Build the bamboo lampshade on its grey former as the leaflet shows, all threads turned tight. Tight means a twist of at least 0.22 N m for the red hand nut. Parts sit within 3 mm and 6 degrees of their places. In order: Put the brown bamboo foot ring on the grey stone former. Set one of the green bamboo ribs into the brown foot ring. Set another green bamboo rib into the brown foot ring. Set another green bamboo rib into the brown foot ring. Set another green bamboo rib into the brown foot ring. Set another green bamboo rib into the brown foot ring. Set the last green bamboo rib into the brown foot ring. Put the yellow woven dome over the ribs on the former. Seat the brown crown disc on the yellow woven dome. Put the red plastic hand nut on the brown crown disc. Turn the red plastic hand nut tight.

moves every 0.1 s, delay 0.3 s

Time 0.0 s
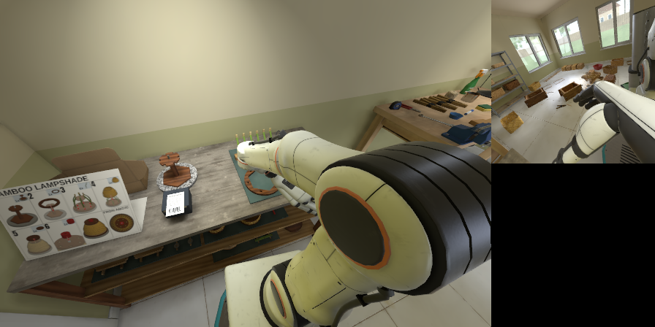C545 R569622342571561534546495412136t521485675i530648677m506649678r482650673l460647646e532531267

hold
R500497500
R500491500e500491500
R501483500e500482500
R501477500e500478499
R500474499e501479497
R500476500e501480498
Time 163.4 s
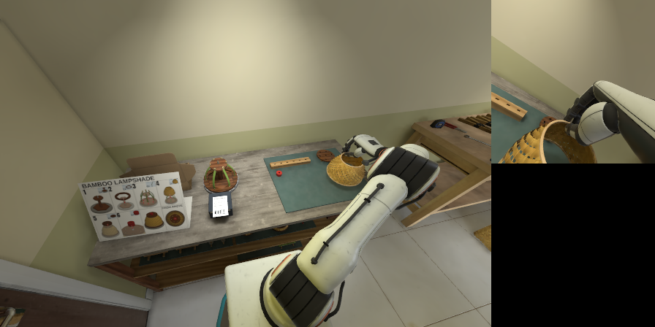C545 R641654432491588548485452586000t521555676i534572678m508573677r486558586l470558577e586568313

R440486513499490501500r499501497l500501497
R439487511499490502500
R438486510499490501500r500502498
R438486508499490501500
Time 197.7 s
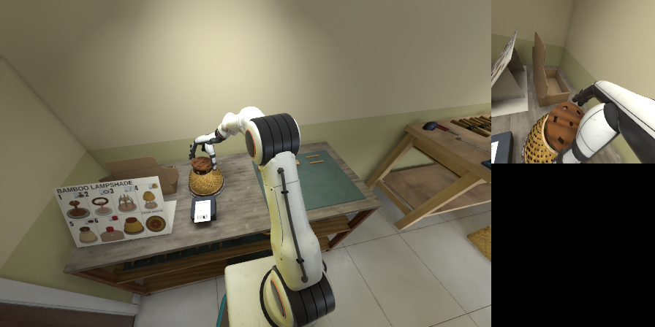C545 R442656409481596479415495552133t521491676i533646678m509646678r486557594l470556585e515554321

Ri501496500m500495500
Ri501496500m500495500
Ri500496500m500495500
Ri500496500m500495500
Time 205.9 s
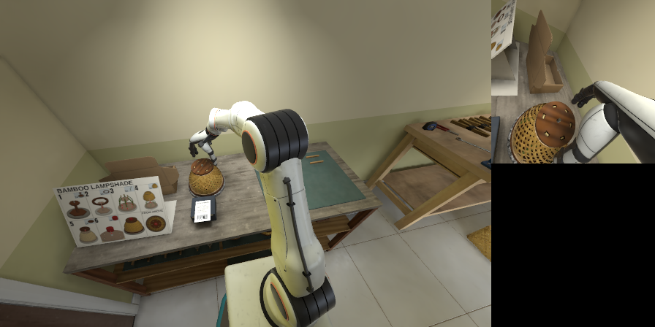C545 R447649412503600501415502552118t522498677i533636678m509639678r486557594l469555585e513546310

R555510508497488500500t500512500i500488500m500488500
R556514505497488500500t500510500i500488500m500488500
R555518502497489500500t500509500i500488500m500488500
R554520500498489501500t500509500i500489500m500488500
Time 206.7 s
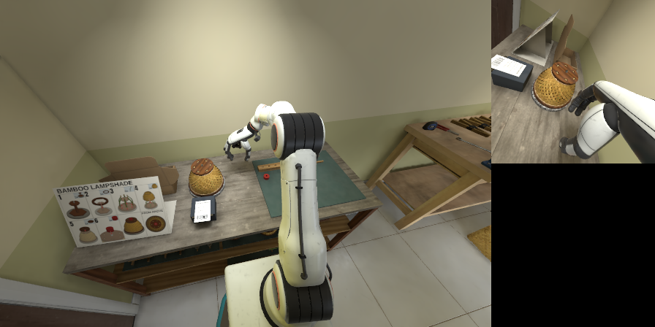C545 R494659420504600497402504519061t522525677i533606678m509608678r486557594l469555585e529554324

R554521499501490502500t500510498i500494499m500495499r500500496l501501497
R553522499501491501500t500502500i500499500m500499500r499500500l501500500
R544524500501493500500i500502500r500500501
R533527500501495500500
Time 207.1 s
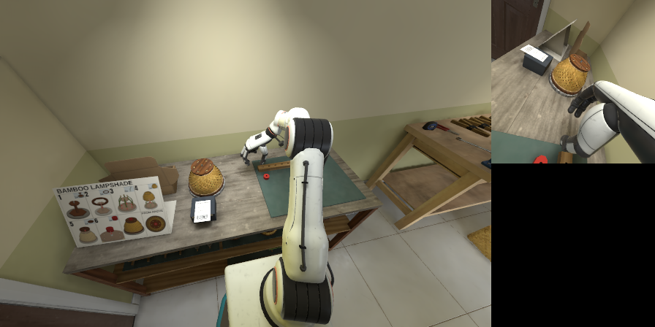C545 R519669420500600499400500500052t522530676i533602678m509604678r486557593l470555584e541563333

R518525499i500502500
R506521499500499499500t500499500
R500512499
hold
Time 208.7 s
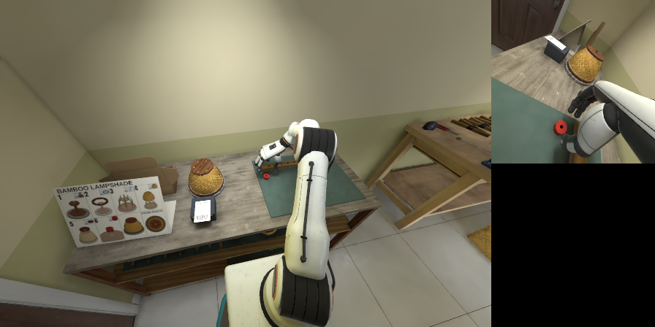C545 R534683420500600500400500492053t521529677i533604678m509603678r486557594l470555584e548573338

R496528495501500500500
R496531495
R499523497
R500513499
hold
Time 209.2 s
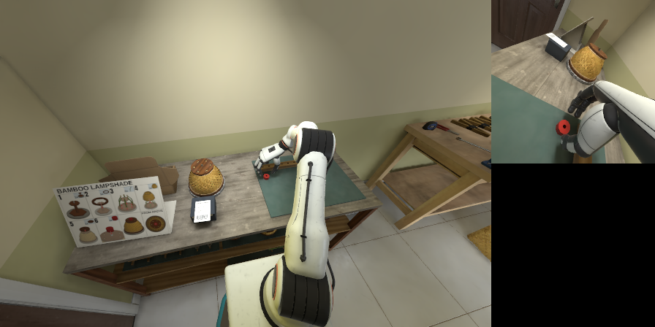C545 R533690419500600500400500492053t521529677i533604678m509603678r486557594l470555584e548575340

hold
hold
Rt500503500i500498500m500497500
Rt500506500i500496500m500495500
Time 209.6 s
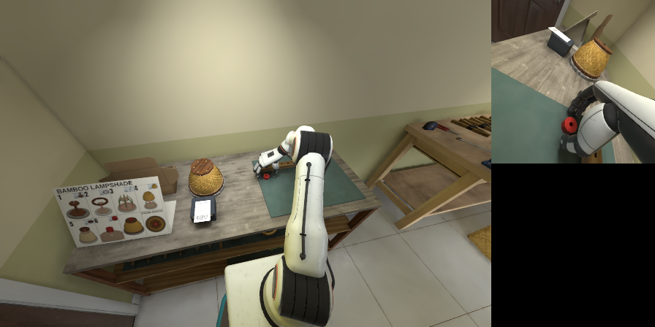C545 R533696419500600500400500492053t521529677i533604678m509603678r486557594l470555584e548578341

hold
Rt500505500i500496500m500495500
Rt500504500i500496500m500495500
Rt500504500i500496500m500495500
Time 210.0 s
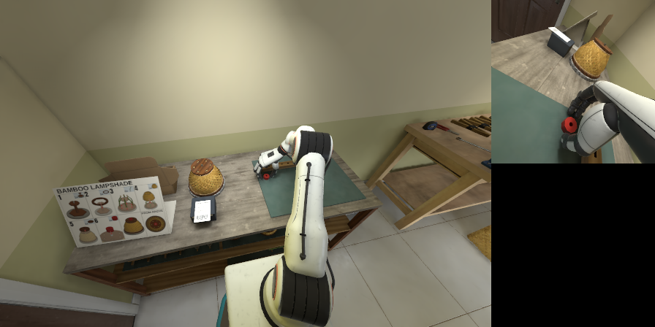C545 R533696419500600501400500492044t522534677i533600678m509599678r486557594l470555584e548578341

Rt500504500i500496500m500495500
Rt500505500i500496500m500495500
Rt500505500i500496500m500495500
Rt499500500i500496501m500501500
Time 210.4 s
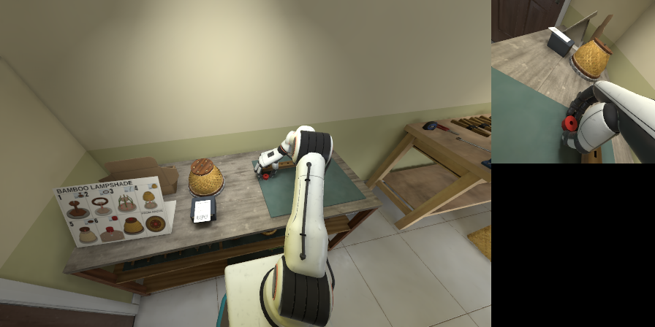C545 R533696419500600501400500492036t522538677i533596678m509594678r486557594l470555584e548577341

Ri500496500
Rt500507498i500499499m500496498
Rt502518496i499496498m500491497r500501496l500501497
Ri499496498r500500496l501500496
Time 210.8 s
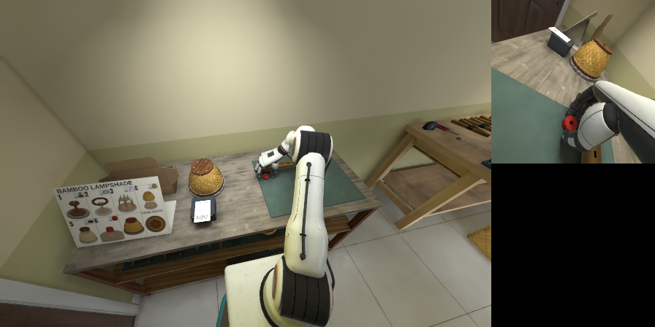C545 R533696419500600501400500492032t522539677i534592679m509593678r486557594l470555584e548577341

R500497499t502518495i499493498m500491497r500500496l501501496
R500486499t501518495i499492498m500490497r500500496l501501496
R497472499r500500496
R484462502t501518495i499491498m499489496r500501496l500501497
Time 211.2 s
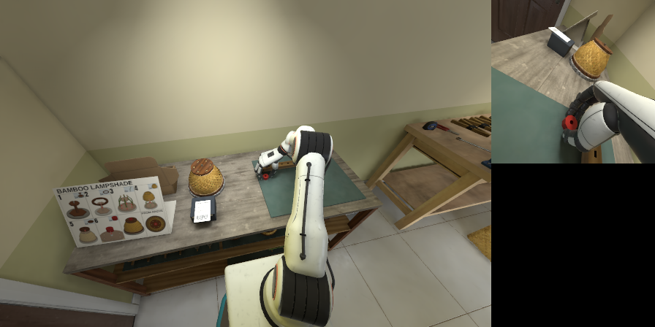C545 R533696419500600501400500492029t522542677i533593678m509592678r486557590l470556581e548578341

R469460504500499499500t501520495m499488496r499501496l500501497
R456463506500498499500t501522493i498489497m499487495r499501496l500501497
R449465506500497499500r499501496l500501497
R446468504r500501497l500501497
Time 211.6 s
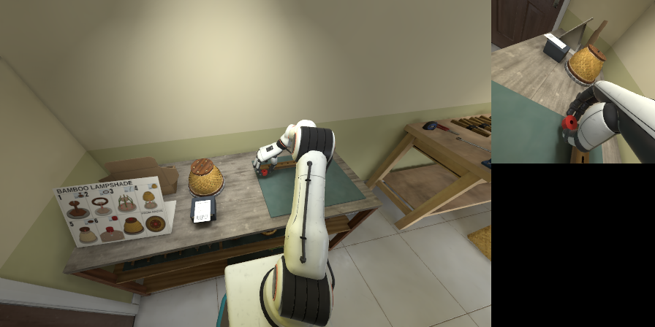C545 R526682420500600501400500491029t522542677i534592678m508592678r486558585l470557577e544570337

R445470502500498500500t501523493m500487495r500502498
R445471500500497500500t502525493i499488497r500502498
R443472499l500501499
R444473498500498501500m500486495r499502499
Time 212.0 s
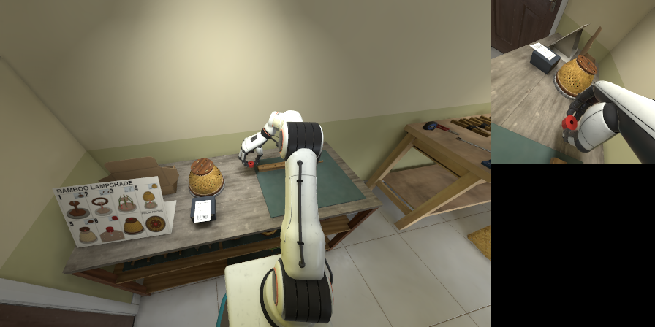C545 R506669422502600501401502489029t522542676i533592678m508591678r486559581l469559573e536566336

R443474496
R443476494500498501500
R443477492500498501500
R443479490500498502500
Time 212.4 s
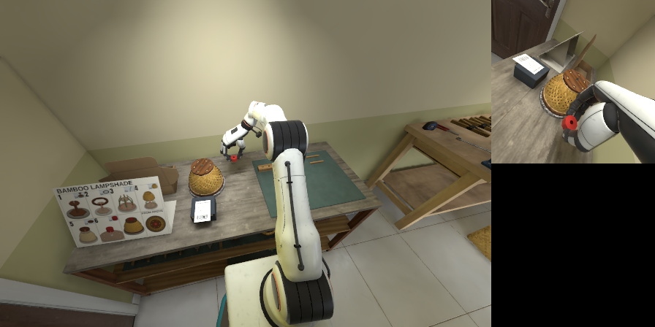C545 R481657422502600501401502485028t522542677i534592678m509591678r485561580l469560572e525564334

R443480488500498502500
R449486487500498502500
R456494488
R474506492500499502500
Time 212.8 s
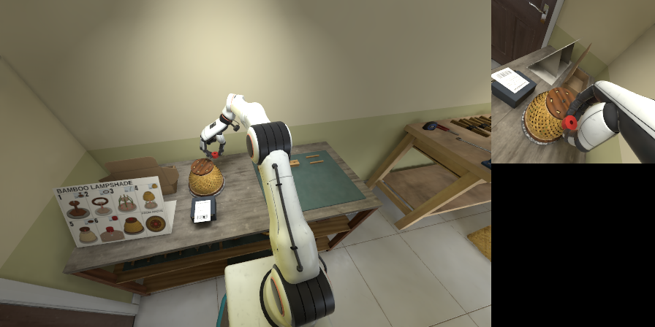C545 R452647418502600500402502481028t522542677i534592678m509591678r485561580l468560572e513565332

R490513496
R500510499
R502503499
hold
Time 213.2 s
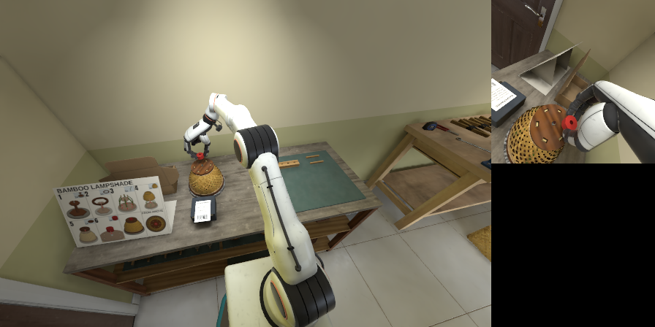C545 R439648414501600500402501480028t522542677i534592678m509591678r485561580l468560572e507568332

hold
hold
hold
hold
hold
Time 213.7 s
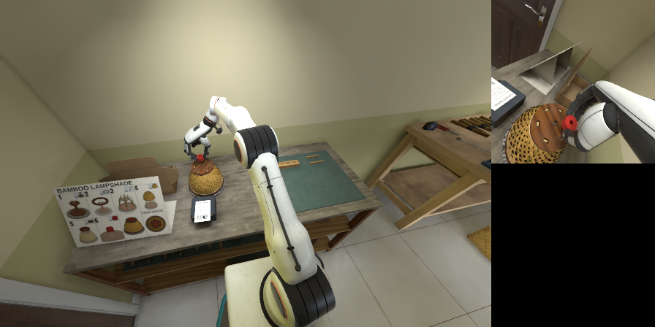C545 R438649414500600500402500480028t522542677i534592678m509591678r485561580l468560572e507567332

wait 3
R502499499
hold
R502498500
hold
hold
R505502487
R508504477
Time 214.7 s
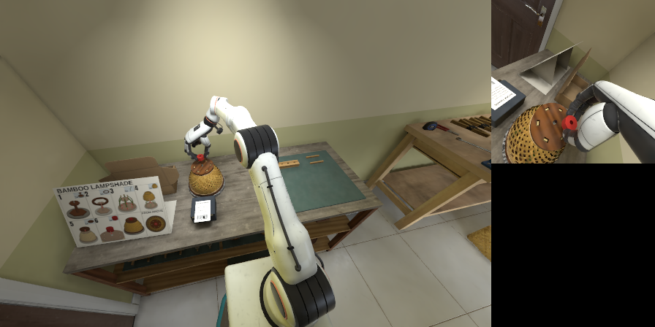C545 R439649415500600500402500480028t522542677i534592678m509591678r485561580l468560572e507567332

R506505481
R503505491
R502504497500500500500
hold
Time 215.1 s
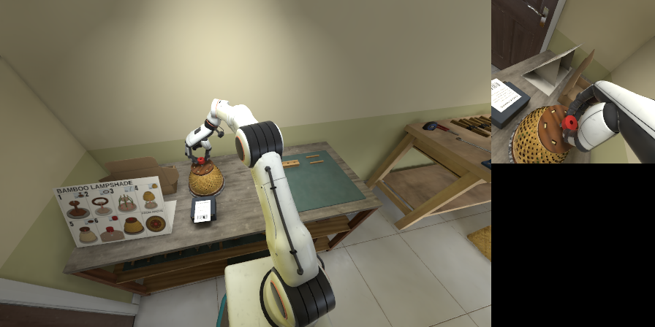C545 R441651409499600500402499480028t522542677i534592678m509591678r485561580l468560572e509563328

hold
hold
R501499499
hold
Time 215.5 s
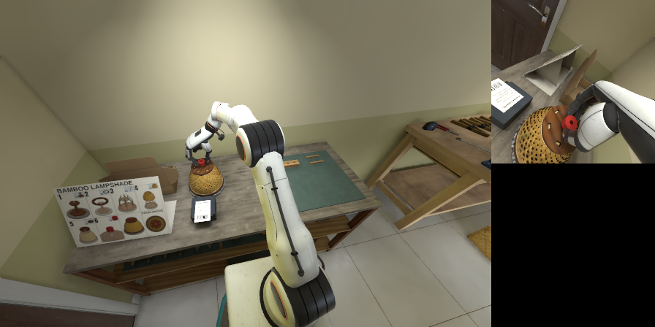C545 R441652408499600500402500480028t522542677i534592678m509591678r485561580l468560572e509561327

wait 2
R501499499
R501500498500501500500
R501501498
R501502499
R501502499
R501503499
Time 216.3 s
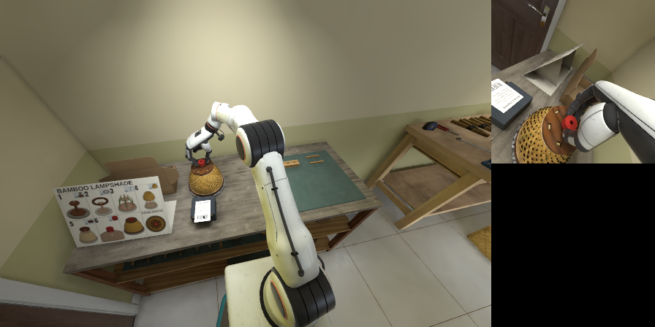C545 R441653407500600500402500481028t522542677i534592678m509591678r485561580l468560572e509561327

R501503499
R501503499
hold
hold
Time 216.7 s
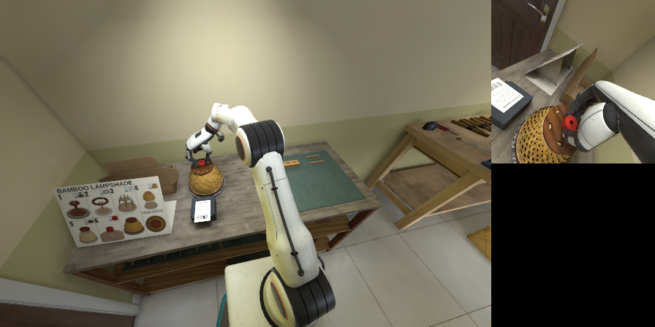C545 R441654407500600500402500481028t522541677i534591678m509591678r485561580l468560572e509561327

R501501499500514500500
R502501499500529500500
R502501499501534500500
R502501499501534500500
R502501499501533500500
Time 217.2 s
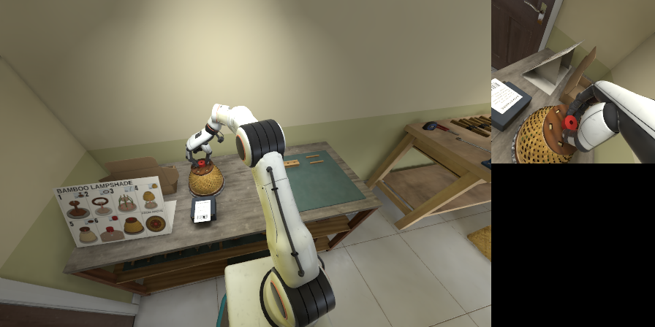C545 R441655407499600500400499495028t523541677i534591678m509591678r485561580l468560572e510556322

R502501499501531499500
R501501499501521499500
hold
hold
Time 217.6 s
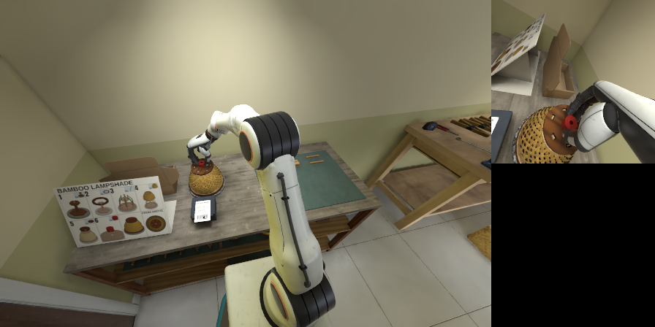C545 R441655407499600500408499539028t523541677i534591678m509591678r485561580l468560572e512549314

hold
Rt501515496i499493498m499492497
Rt500503500i500499500m500499500
Rt500499500i500501500m500501500
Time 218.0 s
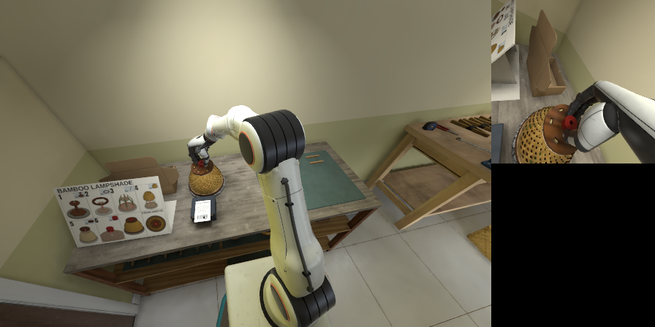C545 R441655407499600501417499556028t523541677i534591678m509591678r485561580l468560572e512546310

Rt500499500i500502500m500502500
Rt500499500i500502500m500502500
Rt500498500i500503500m500503500
Rt499493499i500507500m500507500r500498503l501498503
Rt499489499i499511500m500511500r501497505l500499505
Rt499492500i499508500r500497509l501498505
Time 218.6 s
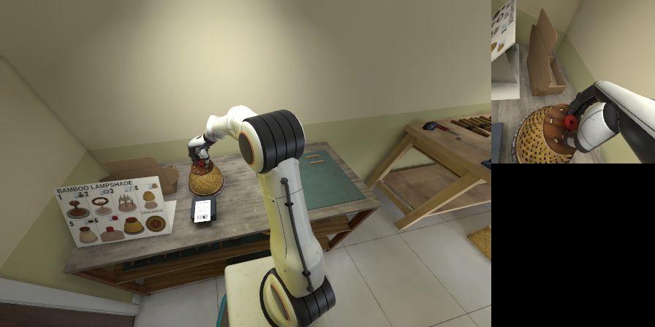C545 R441655407500600501417499555034t523538677i534594678m509594678r485561580l468560572e512546310

Rr500500506l502496505
Rt500499500r500499504l501497505
Rr500500503l501498504
R498498501r500500503
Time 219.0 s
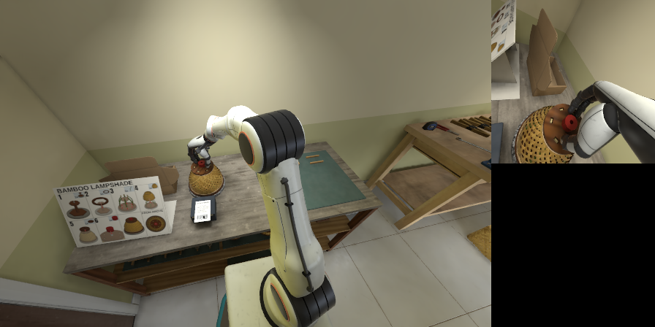C545 R441655407500600501417499555055t521528677i534604678m509604678r486558588l469557578e512546309

R489496506r500500503l501500503
R482495506499500500500r500500503
R481497499r500499502
R481497495t501507500l500501501
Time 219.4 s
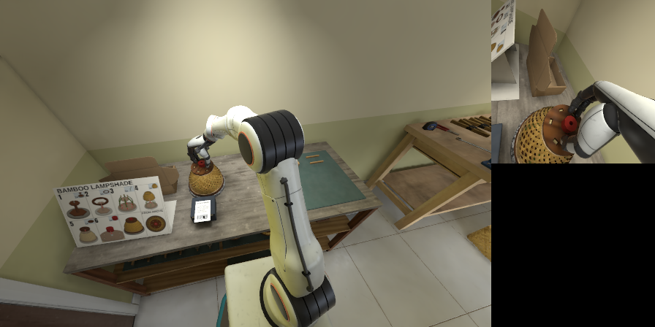C545 R440655408500600501417499555055t522528677i533604678m509604678r486558591l470555582e512546310

R481498497t502513499
R484498504t501516499
R489498512t498517498
R496498517t496513499
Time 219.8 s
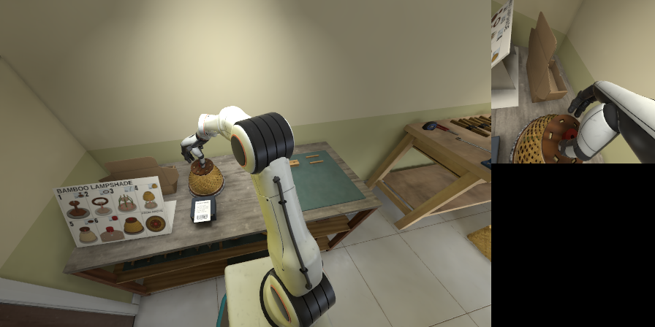C545 R431654408500600499417501555065t522518677i533604678m509605678r486557593l470555584e508549312

R504499519t494507499
R511500517t493501500
R516500512t495496500
R519500506t497493501
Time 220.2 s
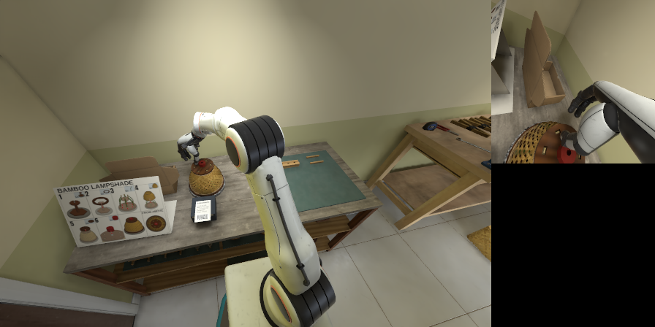C545 R427654413500600499417501556046t524537676i533604678m509605678r486557594l470556585e505552315

R519499498t499490501
R515500491t500489501
R510500485t503488502
R504500480t505488502
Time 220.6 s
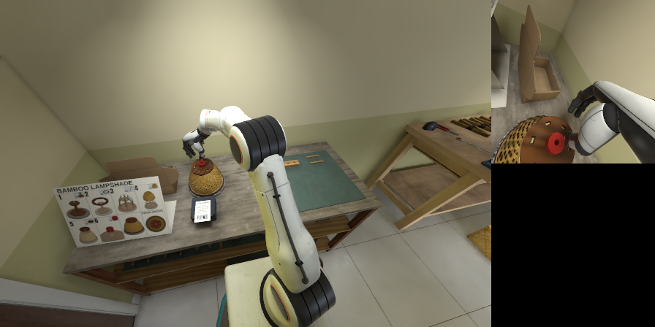C545 R433654417500600500417500555045t518538675i533604678m509605678r486557594l470556585e507554317

R496500478t509490502
R488500480t512496501
R483500487t513504500
R482500495t510510500
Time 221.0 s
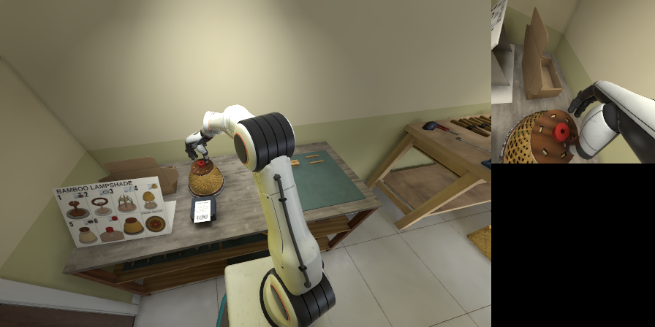C545 R436654412500600500416499555060t512523676i533604678m509605678r486557594l470556585e509550313

R485499504t505513499
R489498511t501513499
R495498516t498511499
R503499517t495508499
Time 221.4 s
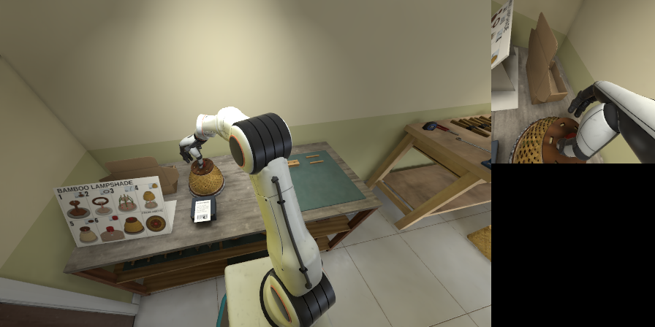C545 R430654408500600500417500555063t527520677i533604678m509605678r486557594l470556585e507549312

R511499517t493504500
R516499513t491499500
R520500507t490494501
R520501499t492490501
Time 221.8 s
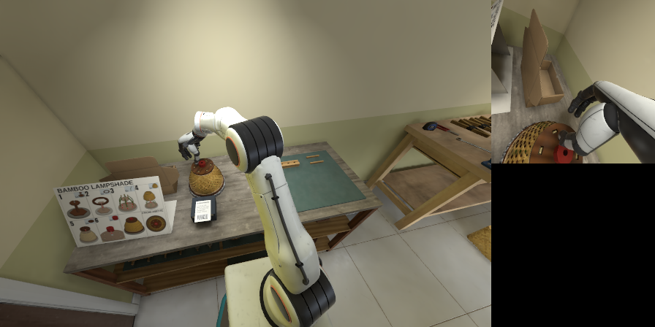C545 R428654415500600499417500556047t530536676i533604678m509605678r486557594l470556585e505553316

R517500490t495486502
R511500484t500485502
R504500481t503487502
R496500479t508491502
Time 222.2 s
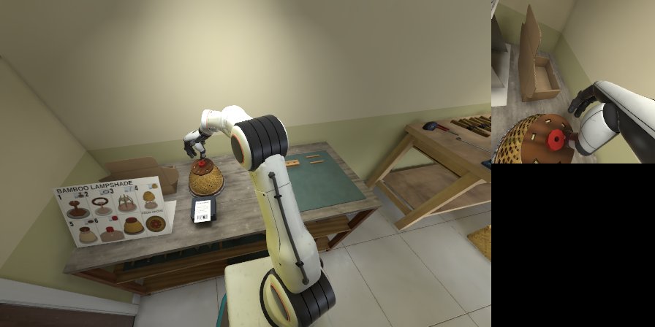C545 R435654417500600500417500555045t517538675i533604678m509605678r486557594l470556585e507553317

R489500481t511497501
R487500486t512503501
R491500493t510509500
Rt506512499
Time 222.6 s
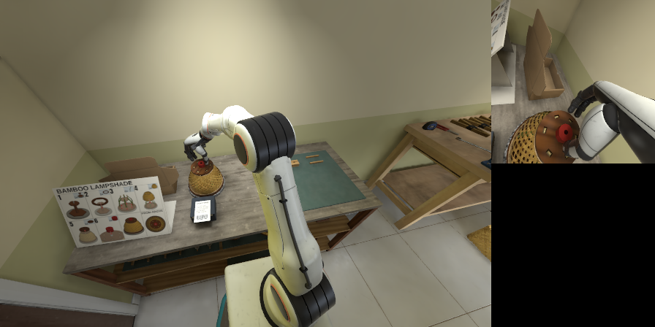C545 R435654410500600500417500555065t513518677i533604678m509605678r486557594l470556585e509549313

Rt503513499
Rt500512499
Rt498512499
R500498500t497511499
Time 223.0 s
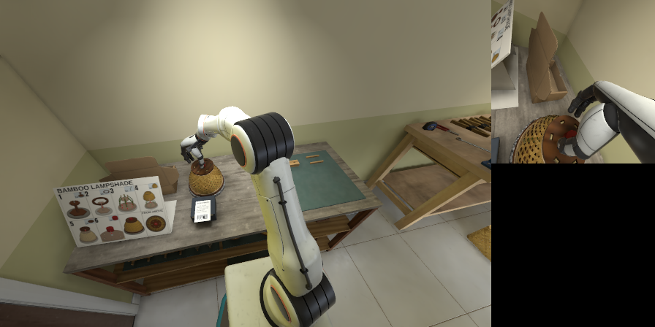C545 R432654408500600500417500555062t526521677i533604678m509605678r486557594l470556585e508548311

R495498502t495510498
R489498504t494509498
R488498510t493508498
R493499514t494503499
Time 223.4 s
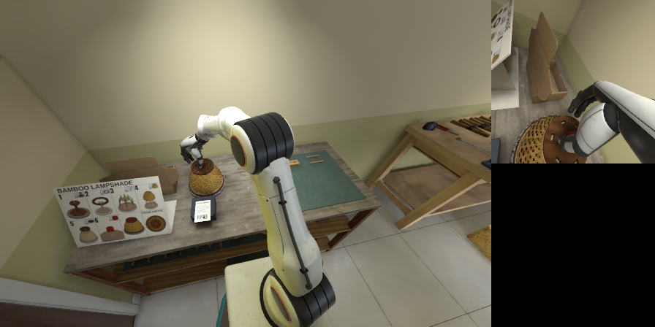C545 R431654408500600499417500556055t527528677i533604678m509605678r486557594l470556585e507549312

R501499517t493500500
R509498518t492497501
R514499514t495494501
R518500509t496491501
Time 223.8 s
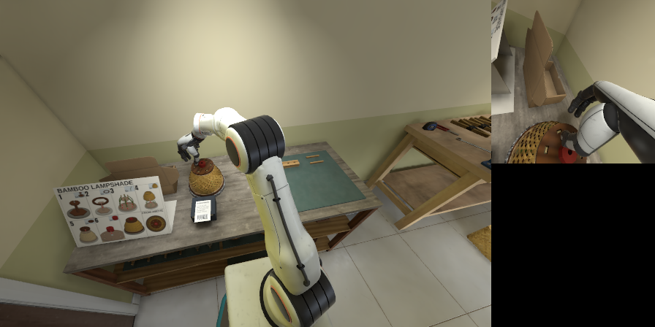C545 R427654412500600499417500556046t524537675i533604678m509605678r486557594l470556585e505552314

R519501501t498490501
R518500494t500488502
R513500487t502488502
R508500481t504489502
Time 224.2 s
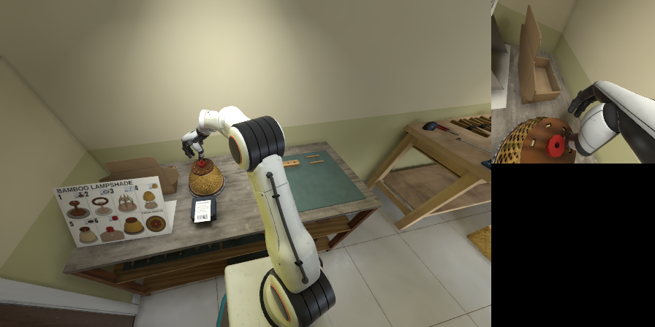C545 R433654417500600500417500555047t517536675i533604678m509605678r486557594l470556585e507553317

R499500479t507491501
R491500480t510496501
R486500485t512502501
R482499491t511508500
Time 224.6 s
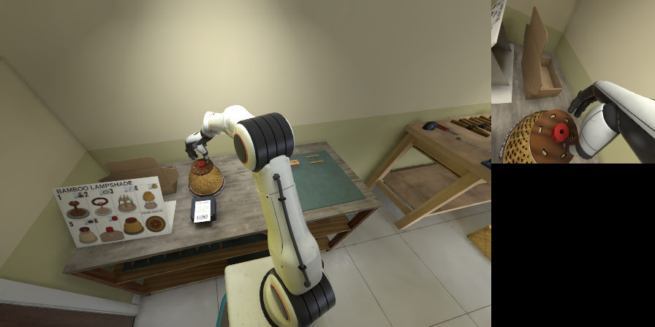C545 R436654412500600501417499555062t513521677i533604678m509605678r486557594l470556585e509549313

R483499500t507513500
R487499508t503514499
R493499514t499513499
R500499517t496510499
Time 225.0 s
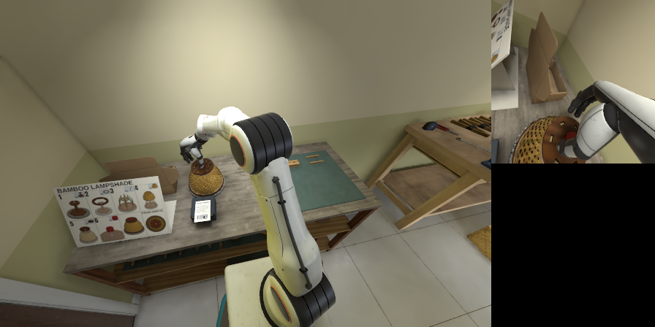C545 R430654408500600500417500555065t526518677i533604678m509605678r486557594l470556585e508549312

R508498517t493506499
R515499515t491501499
R518499509t491496500
R520500502t493492501
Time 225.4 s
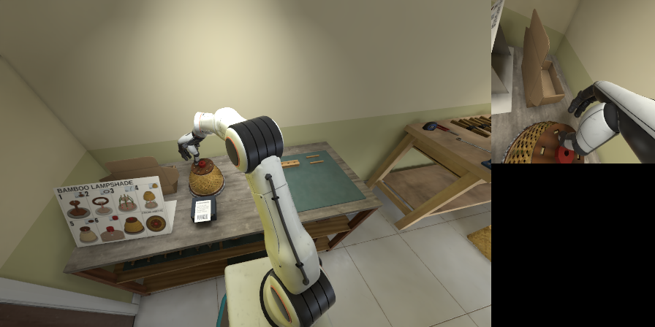C545 R428654415500600499417500556047t529536676i533604678m509605678r486557594l470556585e505553317

R518500494t495488502
R515500487t498486502
R509500480t502486502
R505501475t505488502
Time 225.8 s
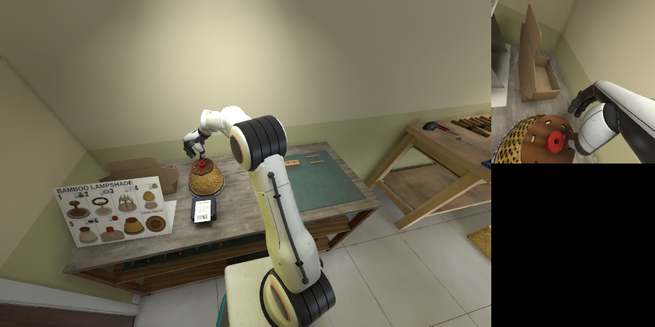C545 R435654417500600500417500555045t517538675i533604678m509605678r486557594l470556585e508552316

R506501478t509493501
R510500485t509498501
R510499493t504503500
Rt501505500
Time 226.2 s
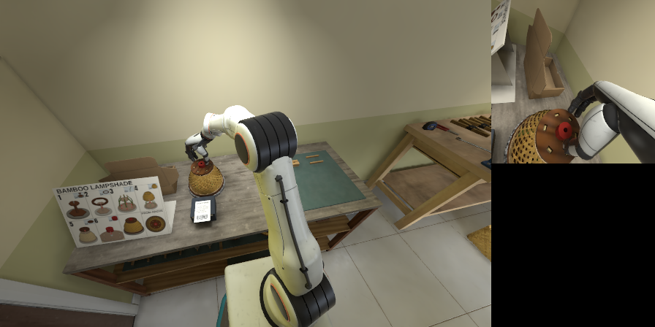C545 R437654410499600500417499555060t516523677i533604678m509605678r486557594l470556585e510549312

Rt499506499
hold
hold
hold
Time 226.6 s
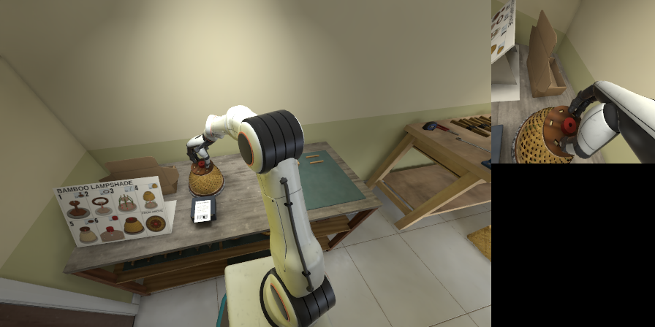C545 R440655407500600500417500555056t522527677i533604678m509605678r486557594l470556585e512546310

hold
Rt500504500i500495500m500494500
hold
Ri500495500m500494500
Rt500504500i500495500m500494500
Ri500495500m500494500
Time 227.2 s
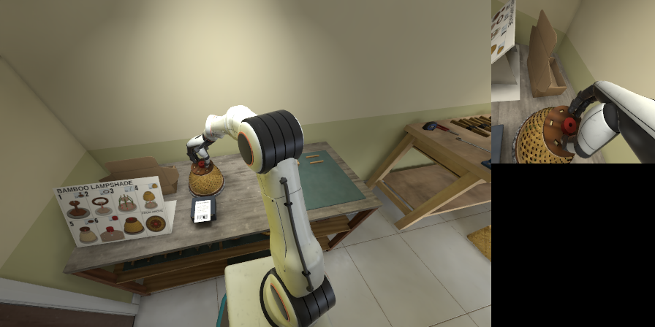C545 R440655407500600500417500555048t521531676i533600678m509600678r486557594l470556585e511546310

Rt500504500i500495500m500494500
Rt500504500i500495500m500494500
Rt500504500i500495500m500494500
Rt500499500i500495500m500494500
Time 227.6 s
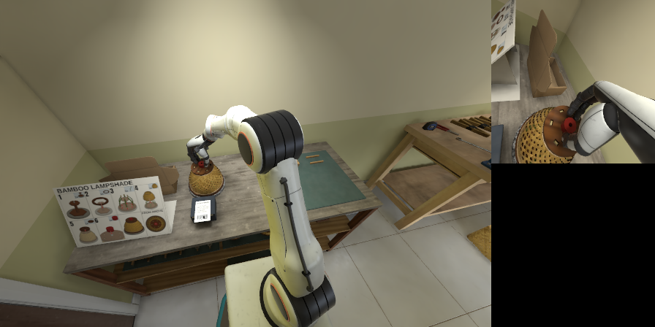C545 R440655407500600500417500555037t521535676i533594678m509593678r486557594l470556585e511546310

Rt500499500i500495500m500499499
Ri500495500
Rt500502500i500499500m500497499
Rt501510498i499496498m500493498r500500498l500500498
Rt501518496i499492497m499490497r500500496l501500496
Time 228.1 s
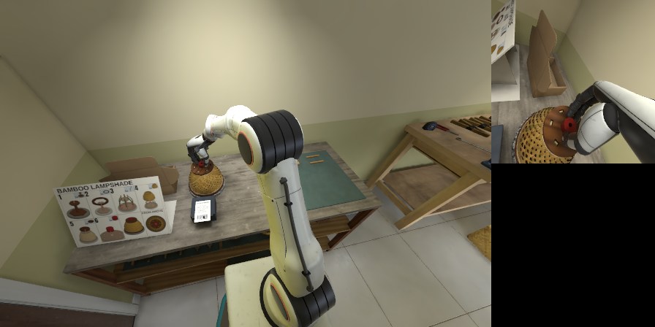C545 R440655407500600500417500555032t521535677i534588678m509589678r486557594l470556585e512546310

R502499499500503500500t501520495i499491497m499489496r500500496l501501496
R503500499500511500500t501520495i499490497m499488495r500500496l501501496
R503500500500516499500i498490497r500500496l501501496
R503500500500518499500t502521495i498489497m500487495r500501496
R503500499500518499500t502523493i497488496m500486494r500501496l500501497
